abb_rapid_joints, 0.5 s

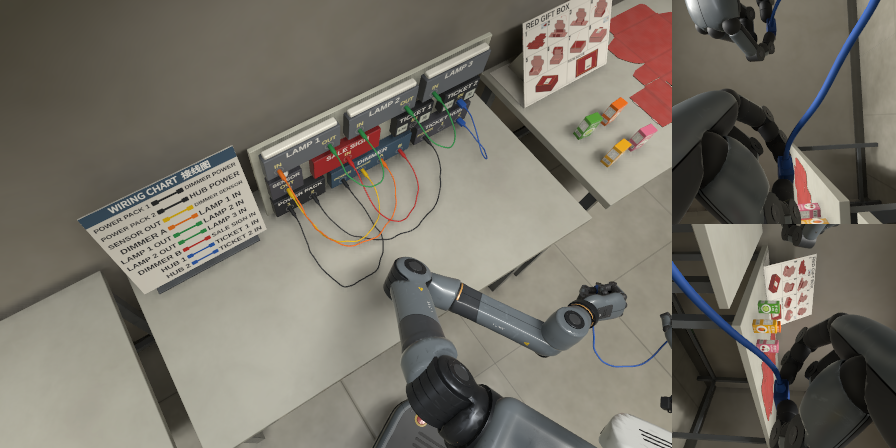R joints 26 89 -59 128 -27 -33 53, 558 -230 179, 75 -30 -59, 51 83 22, 3, tips 16 35 107, 25 63 109, 6 45 64, -14 43 57. L joints 45 43 -74 120 -15 -59 26, 548 -30 175, 79 18 -58, -36 91 -21, 4, tips 16 -32 107, 25 -60 109, 6 -45 63, -14 -43 57. Torso joints 641. Base. Camera -90 331 1279, 36 23 -90, 53 -85 0
T_ROB_R: MoveAbsJ [26.1,88.7,-59.0,127.9,-26.7,-33.1,53.3], vmax, fine, tool0;
T_ROB_R: g_MoveTo 2.6;
T_ROB_R: Set_thumb [15.6,35.1,107.2];
T_ROB_R: Set_index [25.4,63.4,108.9];
T_ROB_R: Set_middle [5.6,45.0,63.6];
T_ROB_R: Set_ring [-13.6,42.9,56.7];
T_ROB_L: MoveAbsJ [45.2,43.4,-74.1,120.3,-15.5,-59.1,26.1], vmax, fine, tool0;
T_ROB_L: g_MoveTo 3.9;
T_ROB_L: Set_thumb [16.4,-32.1,107.5];
T_ROB_L: Set_index [25.1,-59.8,109.5];
T_ROB_L: Set_middle [5.6,-45.1,63.2];
T_ROB_L: Set_ring [-13.6,-42.8,56.7];
Set_torso [641.3];
Set_base [0.0,0.0,0.0];

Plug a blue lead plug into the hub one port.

T_ROB_R: MoveAbsJ [26.3,88.3,-59.2,127.7,-26.4,-33.3,52.9], vmax, fine, tool0;
T_ROB_R: g_MoveTo 0.0;
T_ROB_R: Set_thumb [21.6,57.1,94.2];
T_ROB_R: Set_index [23.5,42.1,95.0];
T_ROB_R: Set_ring [-13.5,43.0,56.7];
T_ROB_L: MoveAbsJ [45.2,43.5,-74.0,120.1,-15.4,-58.8,26.2], vmax, fine, tool0;
T_ROB_L: g_MoveTo 0.0;
T_ROB_L: Set_thumb [22.6,-56.1,93.5];
T_ROB_L: Set_index [23.1,-36.9,91.5];
T_ROB_L: Set_middle [5.6,-45.1,63.3];
T_ROB_L: Set_ring [-13.6,-42.8,56.8];
Set_base [53.0,-0.1,-0.2];
